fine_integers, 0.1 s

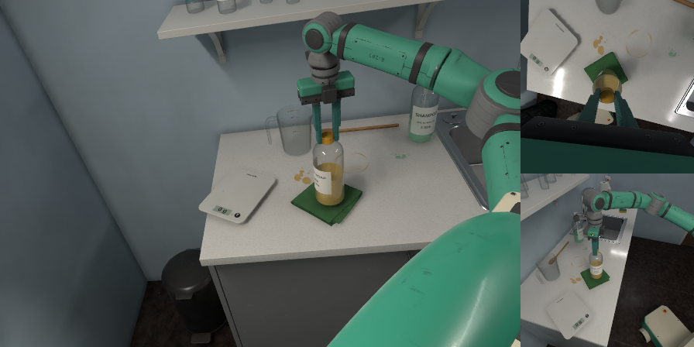R 413 587 238, 0 0 -100, 80 -60 0, 33. Camera -248 38 825, 48 62 -62, 71 -69 -14
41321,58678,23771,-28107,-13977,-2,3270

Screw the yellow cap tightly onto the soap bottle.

41320,58697,23748,-28124,-13995,-13,2270
